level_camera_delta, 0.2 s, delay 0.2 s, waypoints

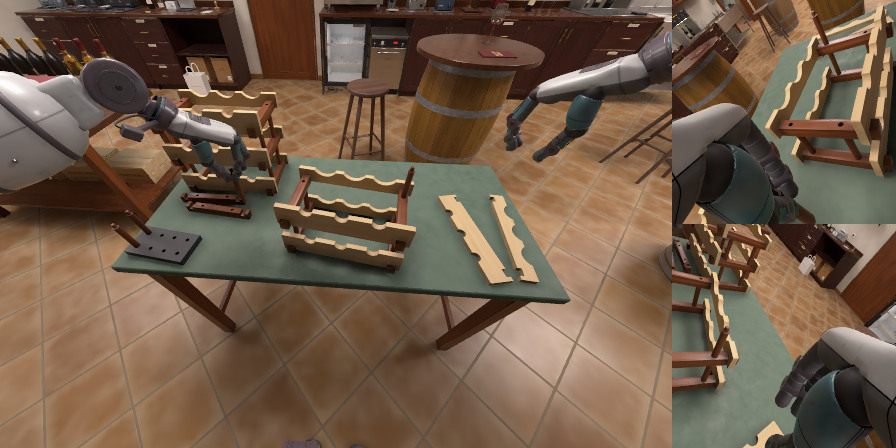R 399 258 424, 0 100 0, -58 0 82, 31, tips 21 32 153, 29 83 154, 5 84 155. L -271 369 479, 1 100 2, -87 2 -50, 1, tips 22 -46 153, 30 -64 154, 5 -72 154. Base. Head 5 50. Camera 593, 0 77 64, 100 0 0

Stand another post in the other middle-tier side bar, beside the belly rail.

R501501500500500500501t500500500i500500500m500500500 L590460530501524499499t499488496i500504498m501510495 B500500500 E496497
